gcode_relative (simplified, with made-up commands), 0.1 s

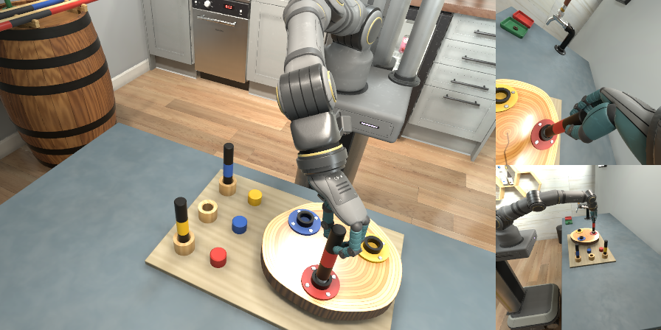R 652 129 176, 0 0 -100, 56 83 0, 15, tips 13 24 104, 20 51 105, 6 52 104. Base. Camera 1002 128 577, -71 -30 -64, -43 90 6

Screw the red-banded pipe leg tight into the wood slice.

G91 G1 X0.0 Y0.2 Z-0.8 A-0.1 B0.1 C-9.9 S0.1
